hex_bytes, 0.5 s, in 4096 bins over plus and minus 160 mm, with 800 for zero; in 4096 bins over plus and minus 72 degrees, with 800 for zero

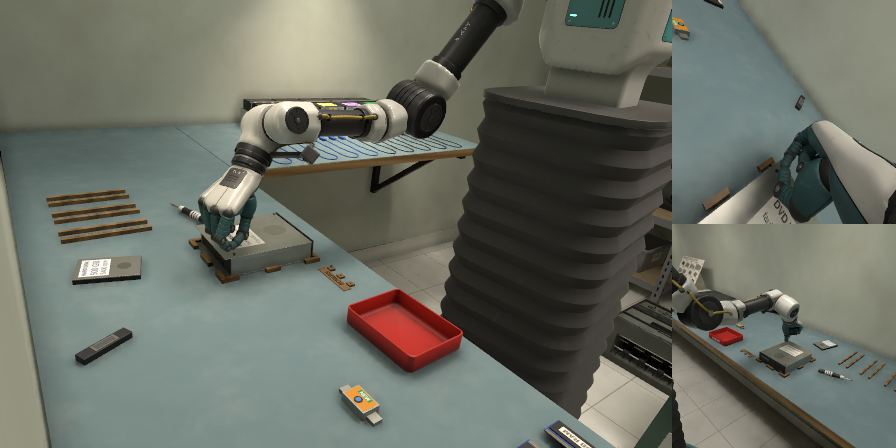R -141 378 727, -2 100 -5, -43 -5 -90, 0, tips 18 40 105, 19 52 107, 6 44 64, -10 42 58, -21 38 54. Base. Camera 1226, 4 40 92, 100 -9 0

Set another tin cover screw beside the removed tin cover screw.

8077DF7FB8017DEA76FB57F57A881D7E98868148017F184F7F67F584D804803838800800800
